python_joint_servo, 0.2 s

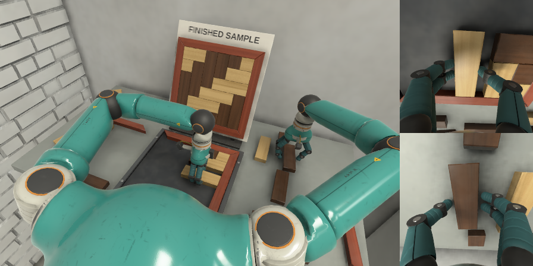R joints 117 81 -99 90 105 -76 -56, 547 -359 21, 0 -1 -100, 7 100 -1, 53, tips 0 -35 145, 12 35 147, -12 35 147. L joints 111 33 -71 110 -88 92 91, 376 -40 25, 0 -1 -100, 98 -17 0, 39, tips 0 29 145, 12 -27 147, -12 -27 146. Torso joints 403. Base. Camera -137 -122 680, 74 13 -66, 20 -98 3
right.servo_j([2.034, 1.418, -1.726, 1.567, 1.824, -1.327, -0.971])
right.gripper.move(0.053)
right.move_thumb(0.000, -0.035, 0.145)
right.move_index(0.012, 0.035, 0.147)
right.move_middle(-0.012, 0.035, 0.147)
left.servo_j([1.939, 0.584, -1.248, 1.925, -1.543, 1.598, 1.584])
left.gripper.move(0.039)
left.move_thumb(0.000, 0.029, 0.145)
left.move_index(0.012, -0.027, 0.147)
left.move_middle(-0.012, -0.027, 0.146)
torso.move(0.403)
base.move(0.000, 0.000, 0.000)

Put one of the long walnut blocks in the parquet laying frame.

right.servo_j([2.034, 1.418, -1.726, 1.568, 1.824, -1.326, -0.970])
right.gripper.move(0.044)
right.move_thumb(0.000, -0.030, 0.146)
right.move_index(0.012, 0.030, 0.147)
right.move_middle(-0.012, 0.030, 0.147)
left.servo_j([1.942, 0.588, -1.247, 1.938, -1.552, 1.595, 1.594])
left.gripper.move(0.025)
left.move_thumb(0.000, 0.025, 0.145)
left.move_index(0.012, -0.024, 0.146)
left.move_middle(-0.012, -0.024, 0.146)
